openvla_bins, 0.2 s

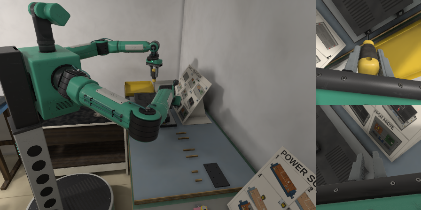R 91 4 1219, 23 33 92, 94 18 -30, 18. L -28 -220 1527, -2 89 45, -85 -25 47, 32. Base. Camera 684, 3 -89 -45

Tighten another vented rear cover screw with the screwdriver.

128 128 128 128 128 128 42 128 125 127 128 169 148 0 128 128 128
